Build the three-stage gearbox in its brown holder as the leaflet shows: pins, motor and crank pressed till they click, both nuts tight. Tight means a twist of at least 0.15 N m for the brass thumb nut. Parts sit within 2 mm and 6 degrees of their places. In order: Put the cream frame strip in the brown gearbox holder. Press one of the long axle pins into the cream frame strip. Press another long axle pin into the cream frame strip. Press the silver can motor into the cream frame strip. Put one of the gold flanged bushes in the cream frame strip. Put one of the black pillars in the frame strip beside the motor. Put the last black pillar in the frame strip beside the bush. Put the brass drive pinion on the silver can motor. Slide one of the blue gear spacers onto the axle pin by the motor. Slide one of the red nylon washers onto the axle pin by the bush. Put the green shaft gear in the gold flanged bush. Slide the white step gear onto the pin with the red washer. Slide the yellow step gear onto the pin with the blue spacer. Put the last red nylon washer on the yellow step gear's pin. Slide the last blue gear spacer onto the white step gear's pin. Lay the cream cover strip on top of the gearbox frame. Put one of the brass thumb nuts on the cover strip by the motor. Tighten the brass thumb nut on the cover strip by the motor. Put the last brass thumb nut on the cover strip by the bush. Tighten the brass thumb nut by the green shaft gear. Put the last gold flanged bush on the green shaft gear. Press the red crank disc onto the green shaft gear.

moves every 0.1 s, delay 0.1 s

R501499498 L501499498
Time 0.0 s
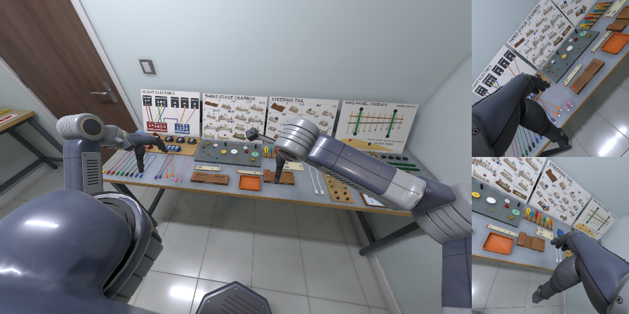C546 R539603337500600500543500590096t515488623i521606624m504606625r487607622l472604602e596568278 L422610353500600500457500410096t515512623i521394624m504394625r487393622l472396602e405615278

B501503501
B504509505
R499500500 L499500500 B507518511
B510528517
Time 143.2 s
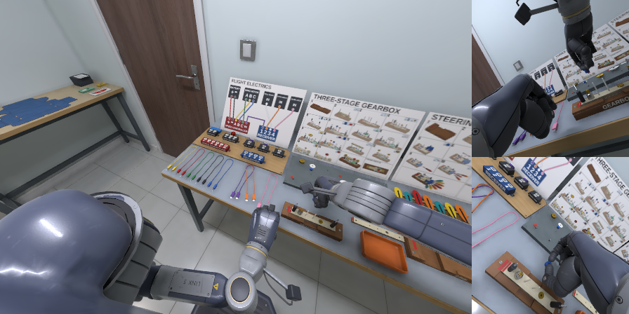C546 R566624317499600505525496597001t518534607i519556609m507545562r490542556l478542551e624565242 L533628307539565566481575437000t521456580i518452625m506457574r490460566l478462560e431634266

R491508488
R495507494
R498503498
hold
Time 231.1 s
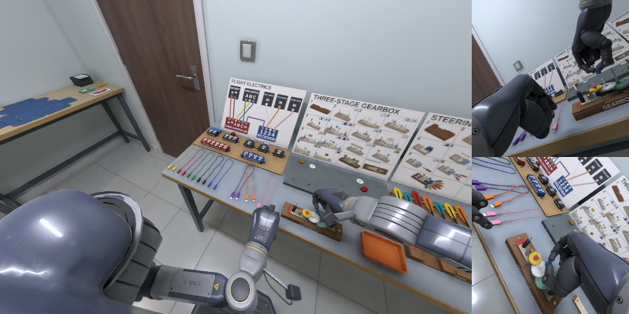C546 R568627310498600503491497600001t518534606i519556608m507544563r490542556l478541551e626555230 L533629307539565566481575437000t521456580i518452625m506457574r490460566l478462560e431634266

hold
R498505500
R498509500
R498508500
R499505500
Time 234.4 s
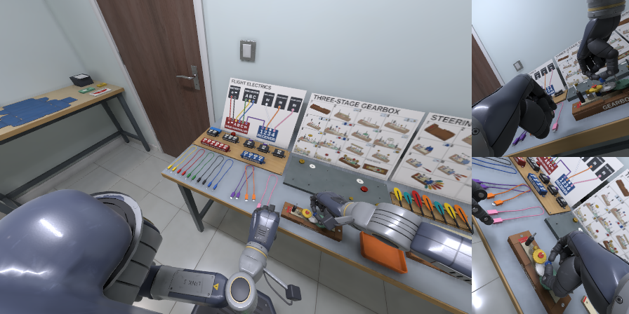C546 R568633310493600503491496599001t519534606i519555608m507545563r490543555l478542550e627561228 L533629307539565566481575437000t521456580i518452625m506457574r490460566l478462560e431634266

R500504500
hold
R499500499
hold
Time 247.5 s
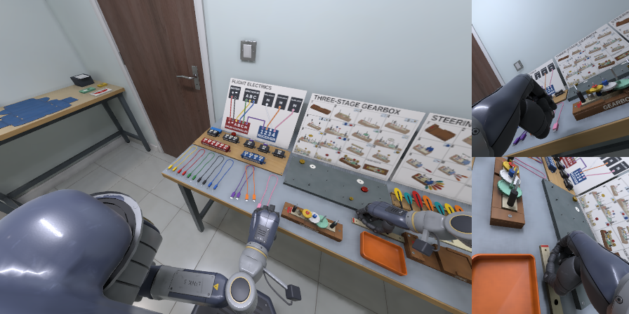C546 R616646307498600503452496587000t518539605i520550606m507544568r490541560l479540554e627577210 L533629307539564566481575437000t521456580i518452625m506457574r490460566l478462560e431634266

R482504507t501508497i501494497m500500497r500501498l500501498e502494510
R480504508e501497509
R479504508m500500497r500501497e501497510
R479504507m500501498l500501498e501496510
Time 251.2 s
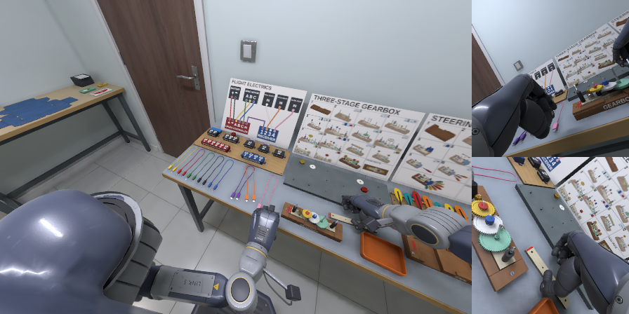C546 R601639311500600503498497600019t517524607i517571608m506544574r490540566l478540559e627551219 L533630307539565566481575437000t521456580i518452625m506457574r490460566l478462560e431634266

R506497496500517500500e502515493
R507497496500517499500e502515494
R506497496500517499500l501500500e502513496
R506497496501517500500e501511498
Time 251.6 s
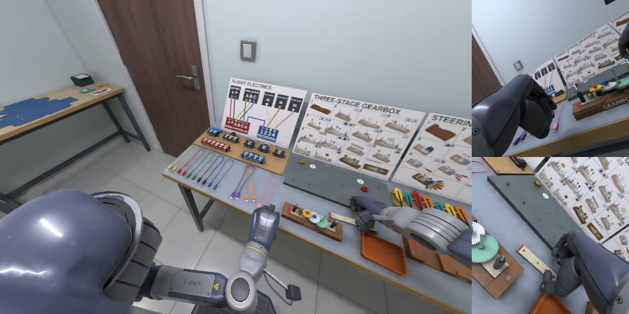C546 R604637309501600503524497597018t516523607i517570608m506544574r490540566l478539560e628557216 L533629307539565566481575437000t521456580i518452625m506457574r490460566l478462560e431634266

R506497495500517500500e501511499
R504497496500513500500e500508502
hold
hold
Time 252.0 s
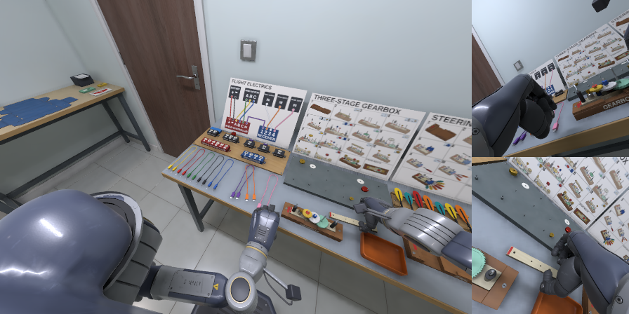C546 R607636308501600503544497590018t516523607i517570608m506544574r490540566l479539559e628560215 L533629307539565566481575437000t521456580i518452625m506457574r490460566l478462560e431634266

hold
R498507501500497500500
R496515502500494500500
R496517502500493500500
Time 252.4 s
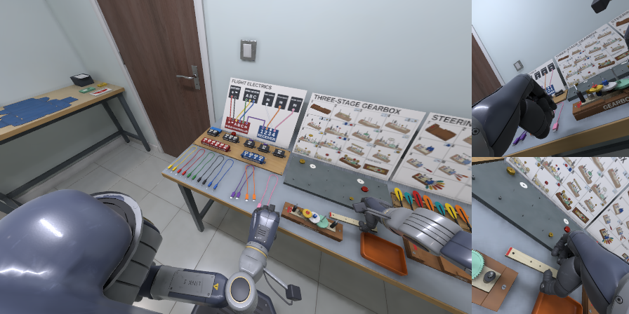C546 R607638308501600503541497591018t516523607i517570608m506544574r490540566l479539559e628562216 L533629307539565566481575437000t521456580i518452625m506457574r490460566l478462560e431634266

R498515501500494500500
R499513501
R498511500
R498508499
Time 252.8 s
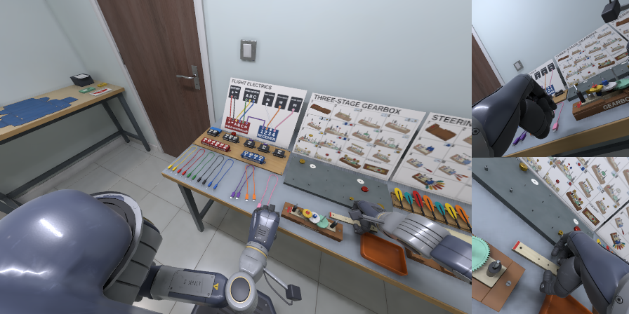C546 R606645309501600503535497594018t516523607i517570608m506544574r490540566l479539559e628566216 L533629307539565566481575437000t521456580i518452625m506457574r490460566l478462560e431634266

R499505499
hold
hold
hold
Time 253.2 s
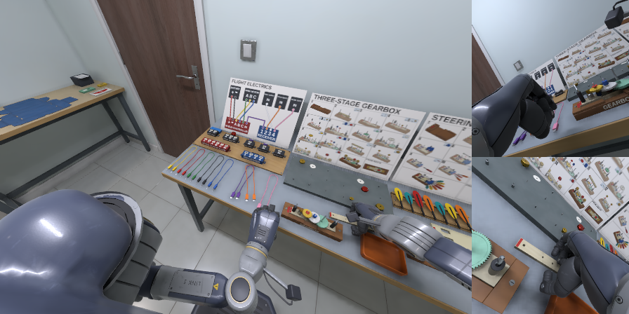C546 R606647309501600503535497594018t516524607i517570608m506544574r490540566l479539559e628568216 L533629307539565566481575437000t521456580i518452625m506457574r490460566l478462560e431634266

Rt501505500i501495500
hold
Ri501495500
Ri500495500
Rt500501499i500495500
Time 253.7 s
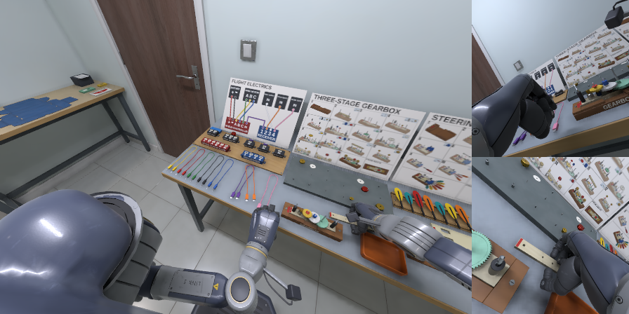C546 R606647309501600503535497594011t517528607i518564608m506544574r490540566l479539559e628568216 L533629307539565566481575437000t521456580i518452625m506457574r490460566l478462560e431634266

Rt500502500i500495500
Rt500503500i501495500
Rt500501499i500499499m500500499
Rt501503498i501497498m500500497r500500497l500500498
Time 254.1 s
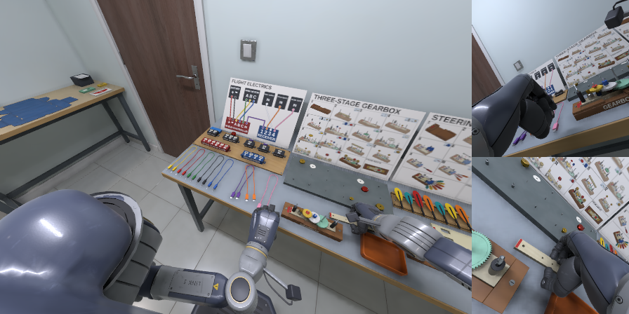C546 R606647309501600503535497594008t517529607i518561608m506544574r490540566l479539559e628567216 L533629307539565566481575437000t521456580i518452625m506457574r490460566l478462560e431634266

hold
Rt501505498i501495498m500500497r500500497l501500497
Rm500500497r500500497
Ri501494498m500500497r500500497l501500498
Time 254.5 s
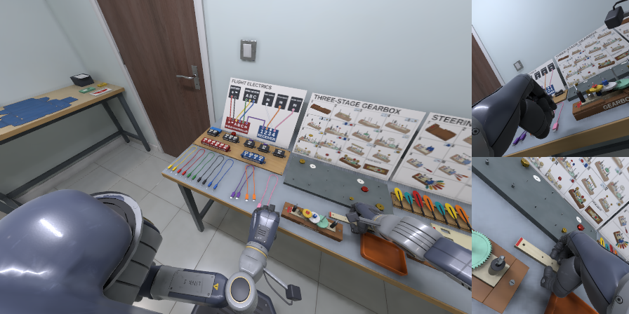C546 R606647309501600503535497594007t518531606i518561608m507544571r490540563l479539557e628568216 L533629307539565566481575437000t521456580i518452625m506457574r490460566l478462560e431634266

Rm500500497r500500497l500500498
Rm500500497r500500497l500500498
R500498500
R499495500t499503498m500500497r500501497l500501498
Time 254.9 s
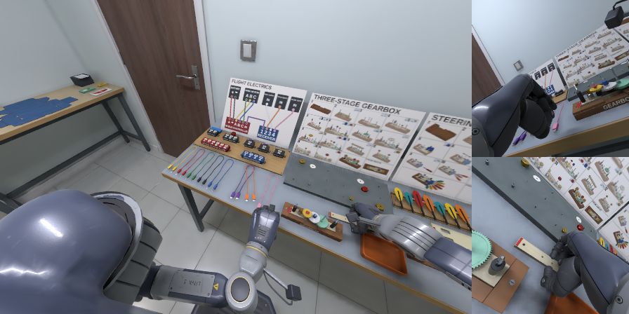C546 R606647309501600503535497594007t518531606i518561608m507544567r491540559l479540554e628567216 L533629307539565566481575437000t521456580i518452625m506457574r490460566l478462560e431634266

R499490500e500489503
R499486499m500500497l500501498
R499481499
R499475499m500501498r499501499l500501499
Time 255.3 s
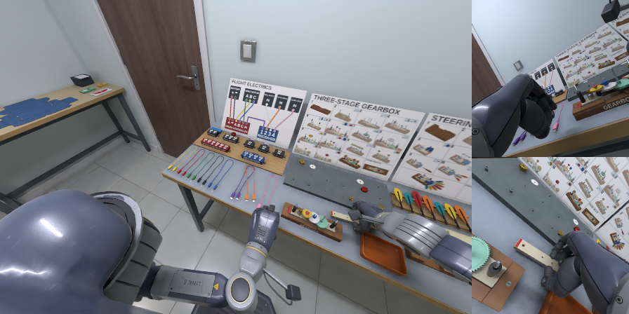C546 R606642309501600503535497594007t518531607i518562608m507544564r491541557l479541552e628563216 L533629307539565566481575437000t521456580i518452625m506457574r490460566l478462560e431634266

R499468500
R499464500e496469499
R499466500r500502499l500501499e496474497
R499471499e498490493
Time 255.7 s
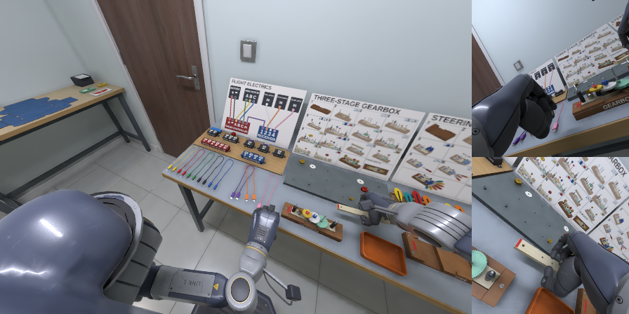C546 R606627309501600503535497594007t518531607i518562608m507545563r490542557l478542551e627551214 L533629307539565566481575437000t521456580i518452625m506457574r490460566l478462560e431634266

R499481499e500500493
R499492499e500502498
R499498500e500502501
R499499500
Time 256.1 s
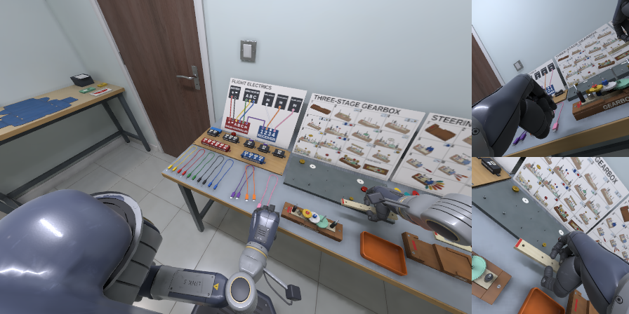C546 R606623309501600503535497594007t518531607i518562608m507545563r490543556l478542551e627551213 L533629307539565566481575437000t521456580i518452625m506457574r490460566l478462560e431634266

hold
R494499499 L500500499
R484499500500501499500 L502500498
R472499500500502499500 L502500498
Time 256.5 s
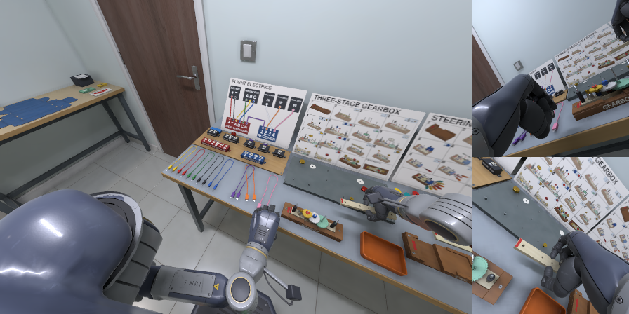C546 R603623309501600503536497593007t518531607i518562608m507545563r490543556l478542551e627552214 L533629307539565566481575437000t521456580i518452625m506457574r490460566l478462560e431634266

R461500500500503499500e501503525
R455500500500504499500e499503535
R451499501500504499500e497504542
R452499501500504500500e493505546
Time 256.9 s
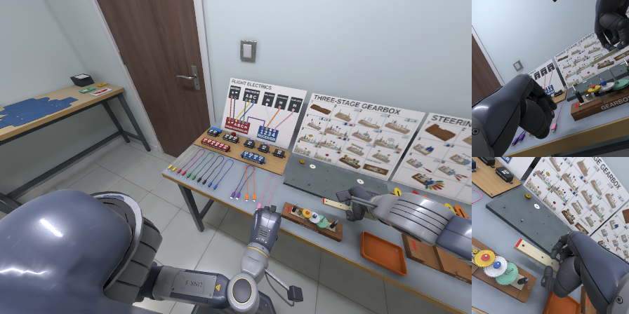C546 R585623309502600503540496591007t518531607i518562608m507545563r490543556l478542551e626553228 L534629307539565566481575437000t521456580i518452625m506457574r490460566l478462560e432635266

R458499500500504500500e491505543
R467500500e489505536
R475502499500502499500e492505528
R484505499e493505520
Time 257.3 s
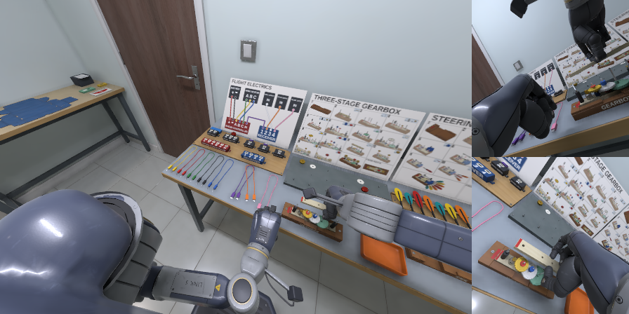C546 R570623309503600503545496589007t518531607i518562608m507545563r490543556l478542551e623556244 L534629307539565566481575437000t521456580i518452625m506457574r490460566l478462560e432635265

R491510499e497506511
R496510500
hold
hold
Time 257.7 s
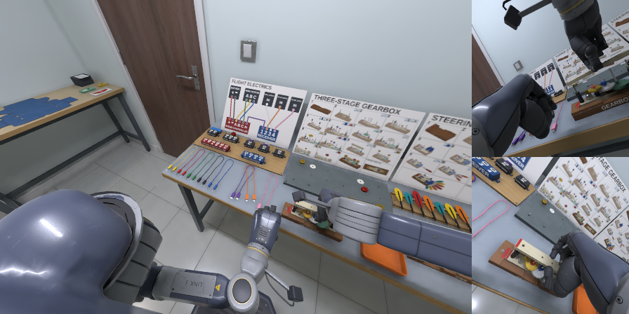C546 R568626309503600503545496589007t518531607i518562608m507545563r490543556l478542551e621558247 L534629307539565566481575437000t521456580i518452625m506457574r490460566l478462560e432635265

hold
R500502499501500502500
R500504499
R500504498500501501500
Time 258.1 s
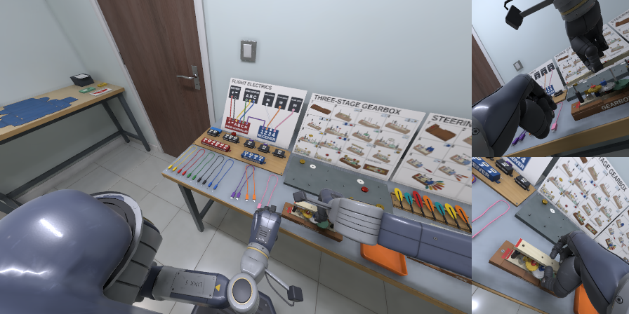C546 R568627309502600504545496589007t518531607i518562608m507545563r490543556l478542551e622559246 L534629307539565566481575437000t521456580i518452625m506457574r490460566l478462560e432635265

R499502498
hold
R500500499
R500500500
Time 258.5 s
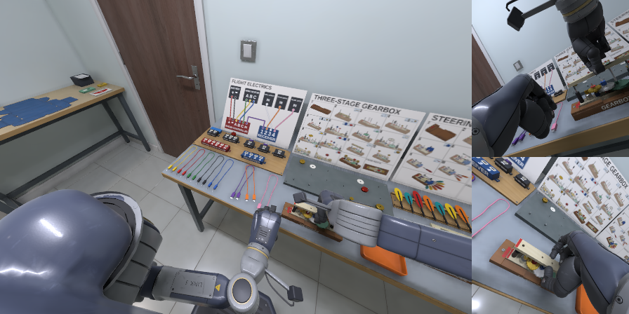C546 R568628309501600504546496589007t518531607i518562608m507545563r490543556l478542551e622559246 L534629307539565566481575437000t521456580i518452625m506457574r490460566l478462560e432635265

R500500500
hold
R499500500
hold
R498499500
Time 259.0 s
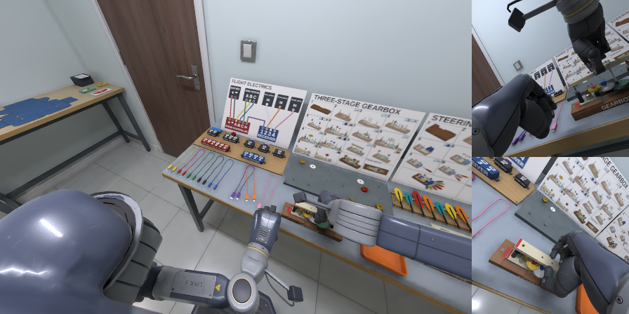C546 R568628309501600504546496589007t518531607i518562608m507545563r490543556l478542551e622560246 L534629307539565566481575437000t521456580i518452625m506457574r490460566l478462560e432635265

Rt501502499i501493496
R499499499
R499499498
R500500498
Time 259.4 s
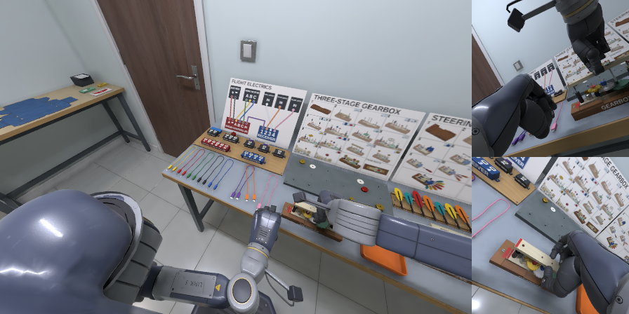C546 R568628309501600504546496589008t518531607i518561608m507545563r490543556l478542551e622560246 L534629307539565566481575437000t521456580i518452625m506457574r490460566l478462560e432635265

hold
R500501500
hold
hold
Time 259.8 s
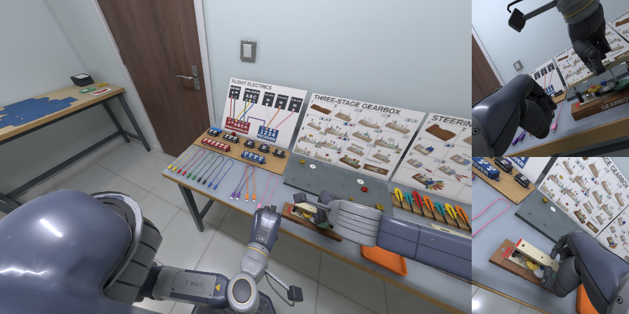C546 R568629309501600504546496589008t518531607i518561608m507545563r490543556l478542551e622560246 L534629307539565566481575437000t521456580i518452625m506457574r490460566l478462560e432635265

hold
R499503499500500501500
R499505499
R499506499
R499505500499499500500
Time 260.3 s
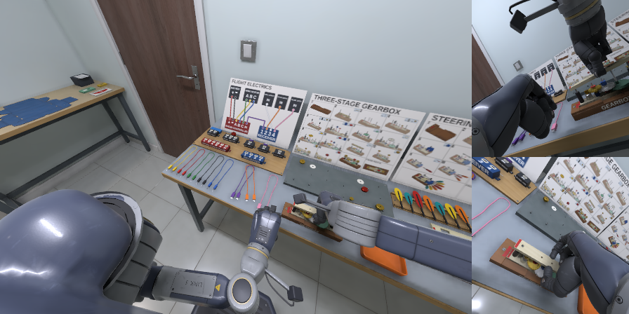C546 R568630309500600503546497589008t519531607i518561608m507545563r490543556l478542551e622561246 L534629307539565566481575437000t521456580i518452625m506457574r490460566l478462560e432635265

R500504500
R500503499
R500502499500500501500
R499501499
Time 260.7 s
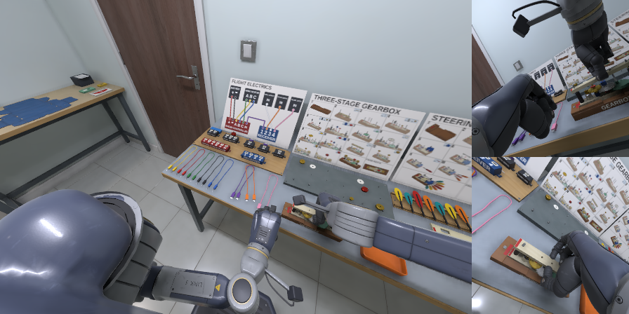C546 R568632309500600502545498589008t519530607i518561608m507545563r490543556l478542551e622562246 L534629307539565566481575437000t521456580i518452625m506457574r490460566l478462560e432635265

hold
hold
R499501500
hold
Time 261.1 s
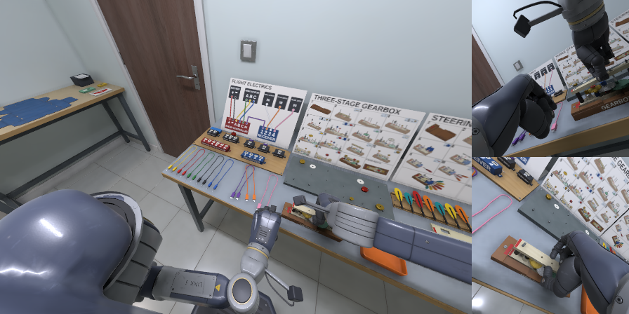C546 R568633309499600502545498589008t519530607i518561608m507545563r490543556l478542551e622563246 L534629307539565566481575437000t521456580i518452625m506457574r490460566l478462560e432635265

R500502499
R500502499500499500500t499503498e500497500
Le501501500
hold
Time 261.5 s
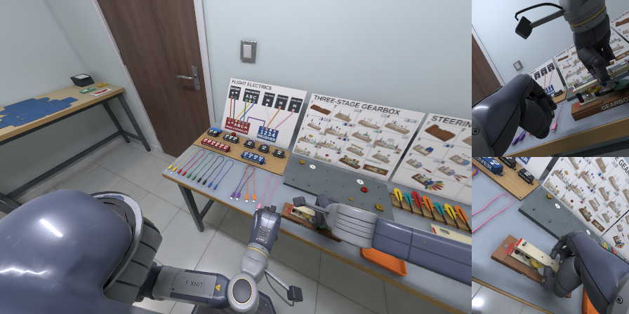C546 R568634309499600502544498590008t519531607i518561608m507545563r490543556l478542551e622563246 L534630307539565566481575437000t521456580i518452625m506457574r490460566l478462560e432635266

hold
hold
hold
Rt499502499i500497499
Rt501500500i500499500
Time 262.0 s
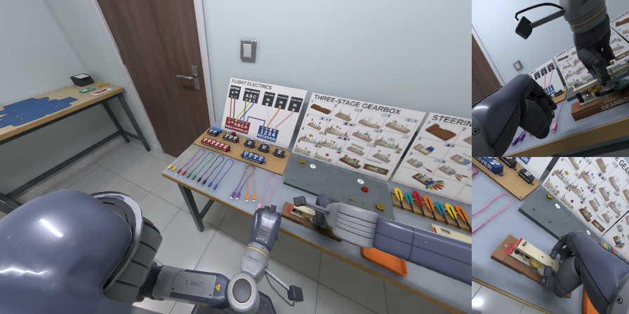C546 R568633309499600502544498590008t518531607i518561608m507545563r490543556l478542551e622562245 L534629307539565566481575437000t521456580i518452625m506457574r490460566l478462560e432635266

Rt500498500i500501500
Rt500497500i500503500
Rt500495501i500504499
Rt499494501i499507500m500499503r500499502l500499501
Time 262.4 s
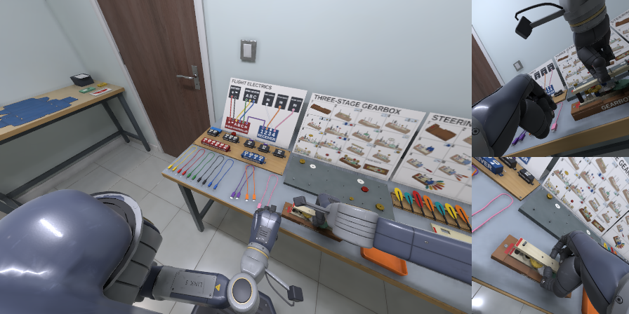C546 R568633309499600502544498590011t518528607i518563608m507545563r490543556l478542551e622562245 L534629307539565566481575437000t521456580i518452625m506457574r490460566l478462560e432635266

Rt499496500m500499507r500497503l501497503
Rt499499499m500498507r500498506l501497504
Rm500499507r500499504l500499504
Rm500500505r500500503l500500503
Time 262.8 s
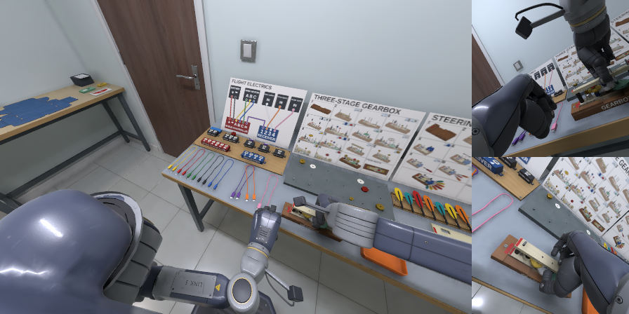C546 R568633309499600502544498590017t517524607i517570608m507543569r490540560l479539554e622562245 L534629307539565566481575437000t521456580i518452625m506457574r490460566l478462560e432635266

Rr500500502l500500502
Rr500500502
Rm500500501r500500502l500500502
Rr500500502
R499496500r500500502
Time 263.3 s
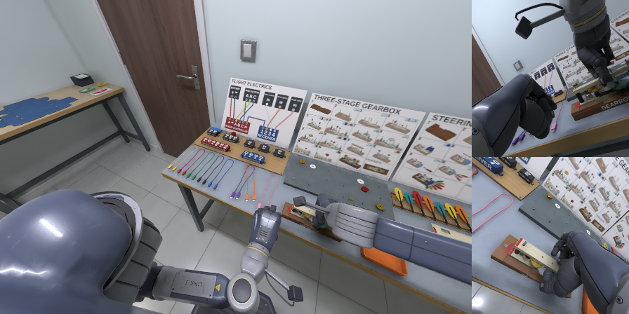C546 R568633309499600502544498590017t517524607i517570608m507543574r490540564l478539558e622562245 L534629307539565566481575437000t521456580i518452625m506457574r490460566l478462560e432635266

R499489500r500500502l501500502
R499484499
R500483499
R503485500e500488496
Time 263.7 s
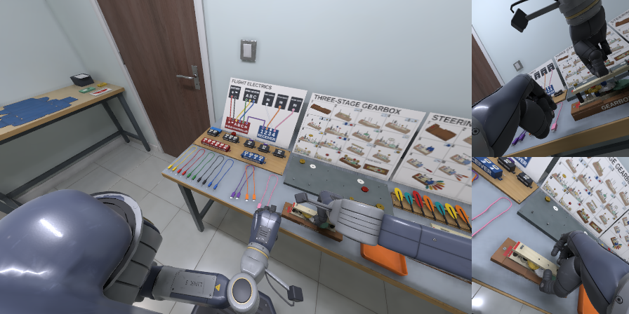C546 R568628309499600502544498590017t517524607i517570608m507543574r490540566l479539559e623559245 L534629307539565566481575437000t521456580i518452625m506457574r490460566l478462560e432635266

R506487501
R510490501
R515493502500499500500
R521493503
